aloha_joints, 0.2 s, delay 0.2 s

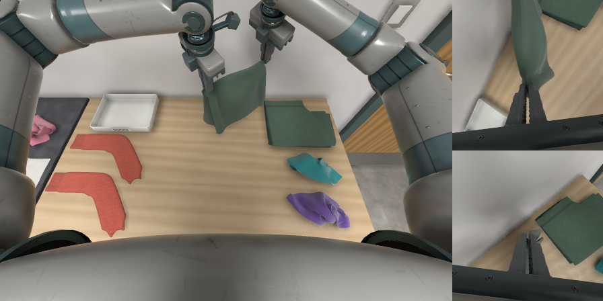R joints 78 24 -67 93 56 -103 107, 736 -140 1106, 38 -11 -92, -71 -68 -21, 6. L joints 90 25 -84 114 75 -95 34, 593 59 1103, 29 0 -96, -77 -59 -24, 6. Torso joints 801. Base. Head 0 60. Camera 124 0 1509, 50 0 -87, 0 -100 0
[1.572, 0.443, -1.467, 1.991, 1.311, -1.654, 0.588, 0.05, 1.362, 0.425, -1.163, 1.624, 0.974, -1.805, 1.859, 0.05, 0.801, 0.000, 0.000, 0.000, 0.001, 1.045]

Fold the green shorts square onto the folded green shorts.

[1.593, 0.382, -1.510, 1.860, 1.251, -1.595, 0.249, 0.04, 1.320, 0.535, -1.119, 1.728, 0.953, -1.826, 2.095, 0.06, 0.801, 0.000, 0.000, 0.000, 0.001, 1.045]
